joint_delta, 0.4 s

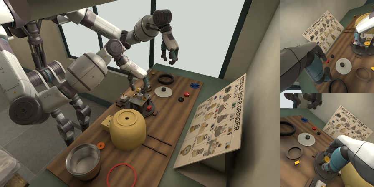R joints 64 18 -58 110 21 -95 55, 663 83 114, 0 0 -100, 99 14 0, 35, tips 22 27 154, 33 83 155, 9 82 154. L joints 53 39 -15 102 54 -87 -5, 740 304 195, -1 0 -100, -87 50 1, 13, tips 24 -35 133, 26 -82 136, 9 -55 92. Torso joints 518. Base. Camera 1026 -508 629, -40 67 -62, 87 50 -2

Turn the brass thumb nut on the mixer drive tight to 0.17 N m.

R528555498487674656258493t499506500i500500500m500500500 L501500501501501499500501t500500500i500499500m500500500 B500500500
